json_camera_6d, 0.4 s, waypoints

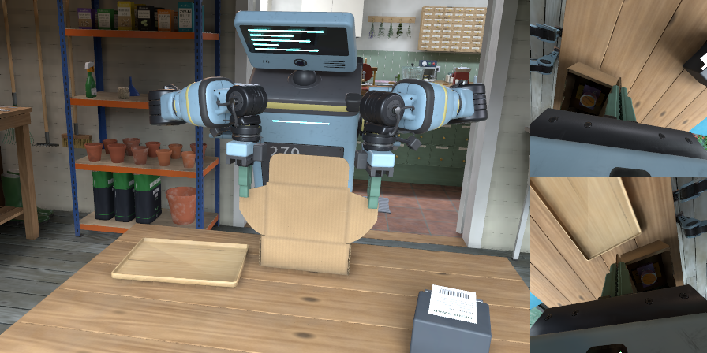R -46 34 1139, -3 97 25, 35 -22 91, 2. L 236 57 1092, -4 97 26, 2 26 -97, 2. Camera 513, 3 -96 -26
{"right": {"position": [-0.046, 0.034, 1.139], "rotation": [-0.937, -0.111, 0.331, 0.348, -0.222, 0.911], "gripper": 0.002}, "left": {"position": [0.236, 0.057, 1.092], "rotation": [0.999, 0.035, 0.026, 0.016, 0.256, -0.966], "gripper": 0.002}}

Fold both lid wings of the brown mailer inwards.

{"right": {"position": [-0.036, 0.031, 1.155], "rotation": [-0.745, -0.186, 0.640, 0.666, -0.162, 0.728], "gripper": 0.000}, "left": {"position": [0.232, 0.052, 1.110], "rotation": [0.923, -0.067, 0.380, 0.384, 0.253, -0.888], "gripper": 0.000}}
